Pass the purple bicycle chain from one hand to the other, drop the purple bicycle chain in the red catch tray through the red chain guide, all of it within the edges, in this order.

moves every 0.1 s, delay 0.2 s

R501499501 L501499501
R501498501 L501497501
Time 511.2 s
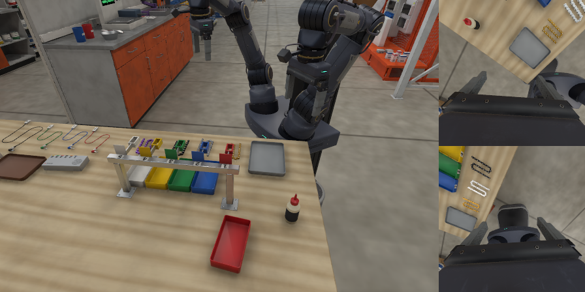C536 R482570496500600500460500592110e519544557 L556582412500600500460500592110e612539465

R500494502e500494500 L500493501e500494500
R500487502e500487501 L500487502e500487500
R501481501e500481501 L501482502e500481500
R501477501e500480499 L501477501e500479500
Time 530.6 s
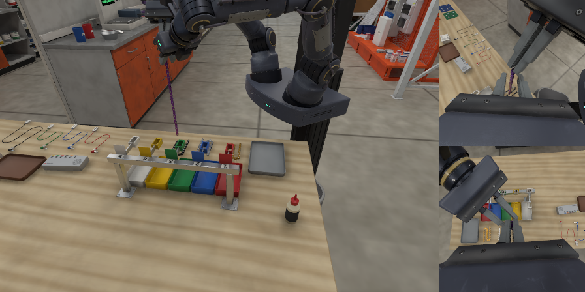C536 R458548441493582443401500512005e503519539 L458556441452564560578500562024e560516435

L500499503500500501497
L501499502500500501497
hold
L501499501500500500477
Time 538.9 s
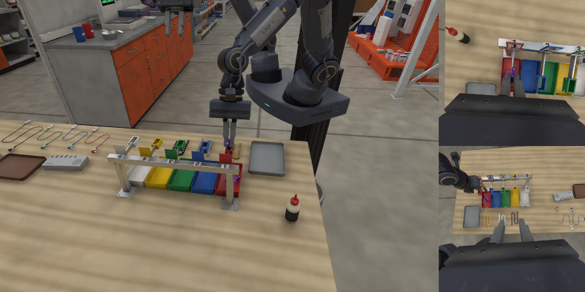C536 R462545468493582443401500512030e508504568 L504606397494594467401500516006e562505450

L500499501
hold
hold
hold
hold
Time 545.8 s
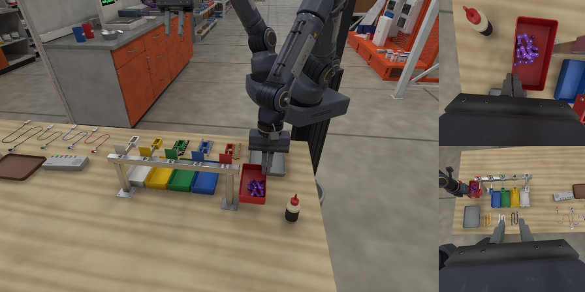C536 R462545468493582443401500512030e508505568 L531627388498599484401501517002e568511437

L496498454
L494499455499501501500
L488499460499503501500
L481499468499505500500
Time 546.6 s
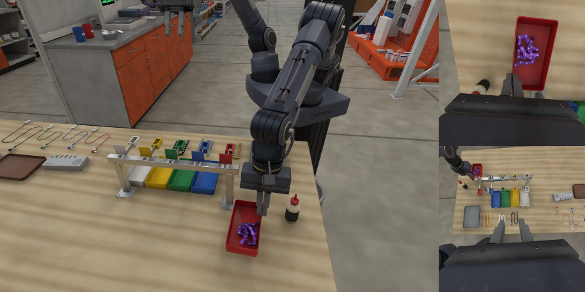C536 R462545468493582443401500512030e508504568 L522627353496599484403500523002e562532420

L497503500499501500500
hold
hold
hold
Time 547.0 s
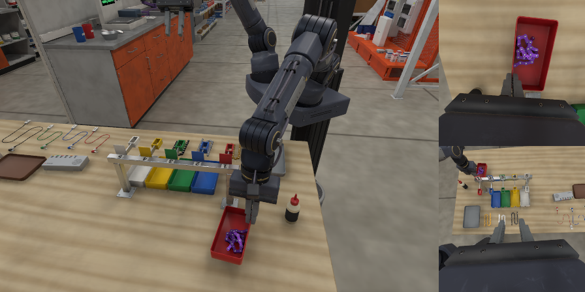C536 R462545468493582443401500512030e508504568 L516631350495599484404500529002e559537418

hold
hold
L500498501
hold
L500498501
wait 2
L500502502500500501500
L500507502
L501513502
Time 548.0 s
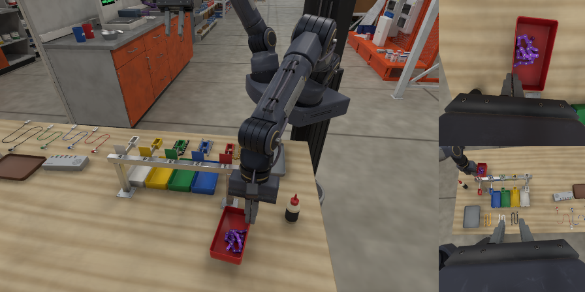C536 R462545468493582443401500512030e508504568 L516630350495598483404500529002e558537418

L501516502
L501515501
L500512501
L500507501
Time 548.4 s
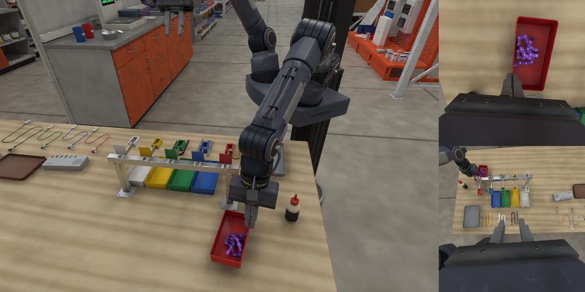C536 R462545468493582443401500512030e508504568 L516636351495599484404500529002e558540417

L501504501500500500522
hold
hold
hold
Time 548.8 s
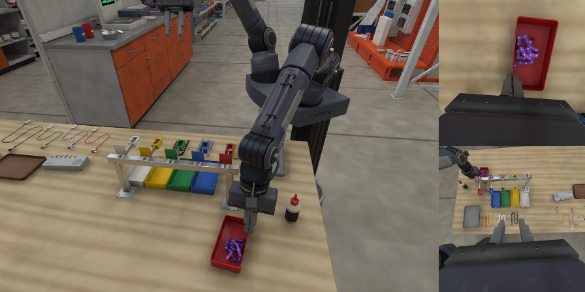C536 R462545468493582443401500512030e508504568 L516640350495599484404500529002e557542416

hold
hold
hold
hold
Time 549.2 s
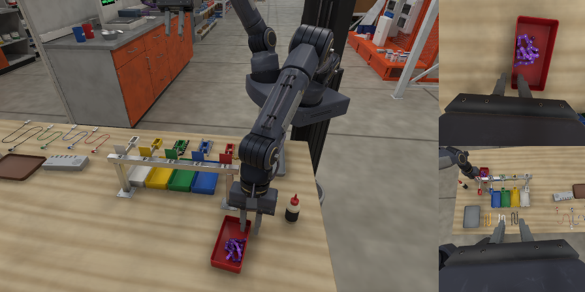C536 R462545468493582443401500512030e508504568 L516641350495599484404500529024e557542416

hold
L500495501
L500490501
L501482502
L502475503
L501470505
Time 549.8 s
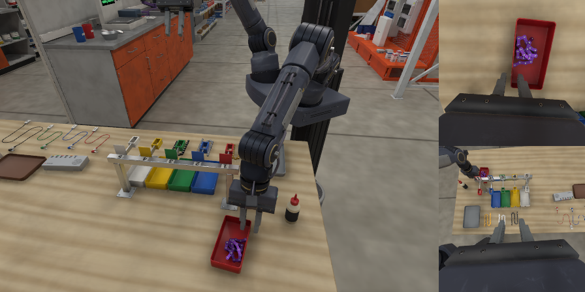C536 R462545468493582443401500512030e508504568 L516638350495599484404500529024e557541416

L501467506
L502465507
L503468507
L502475506
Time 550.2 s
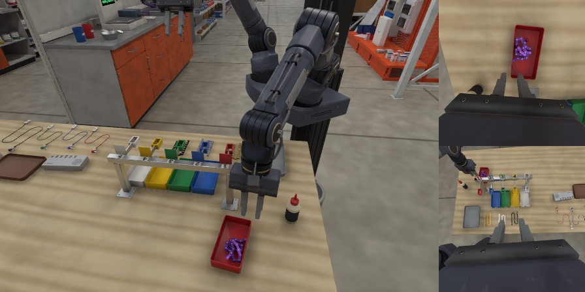C536 R462545468493582443401500512030e508504568 L516625352495598484404500529024e560534419

L502485505
L501492503
hold
hold
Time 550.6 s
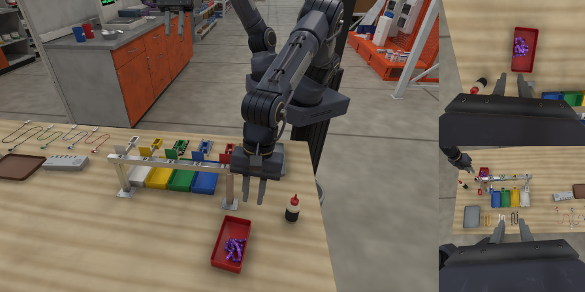C536 R462545468493582443401500512030e508505568 L517616354495599484404500529024e562527423

hold
hold
hold
hold
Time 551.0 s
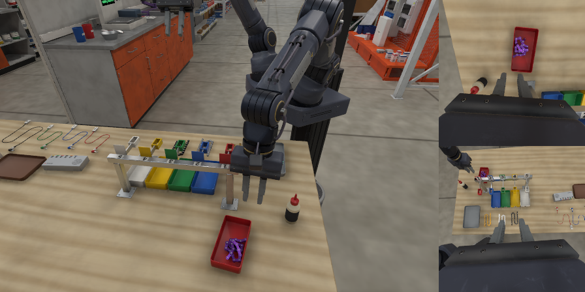C536 R462545468493582443401500512030e508505568 L517616354495599484404500529024e562527423

hold
hold
hold
hold
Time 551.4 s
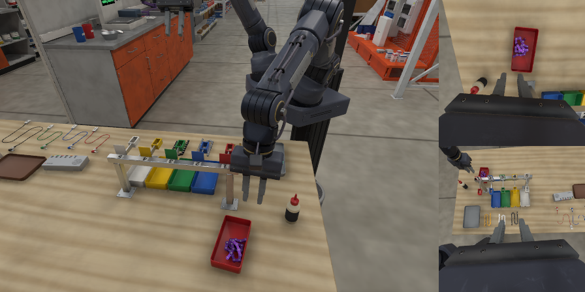C536 R462545468493582443401500512030e508505568 L517616354495599484404500529024e562527423

done
